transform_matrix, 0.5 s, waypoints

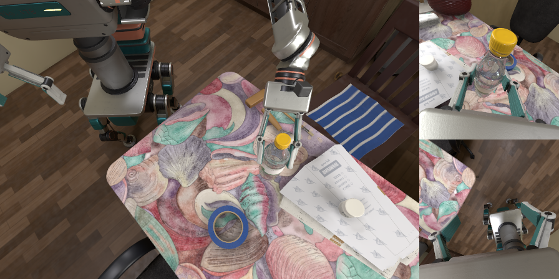R 486 94 278, 0 0 -100, 0 -100 0, 144. L 591 673 156, 80 -14 -58, -17 -98 0, 59. Camera 784 565 686, -42 -9 -90, -3 100 -9
right matrix: 1.000 -0.001 -0.001 0.486 -0.001 -1.000 0.000 0.094 -0.001 0.000 -1.000 0.278; gripper: 0.144
left matrix: 0.567 -0.175 0.805 0.591 -0.103 -0.985 -0.142 0.673 0.817 -0.002 -0.576 0.156; gripper: 0.059

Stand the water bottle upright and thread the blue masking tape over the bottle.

right matrix: 1.000 -0.001 -0.001 0.486 -0.001 -1.000 0.000 0.093 -0.001 0.000 -1.000 0.278
left matrix: 0.541 -0.325 0.776 0.591 -0.186 -0.946 -0.267 0.614 0.820 0.000 -0.572 0.157; gripper: 0.054
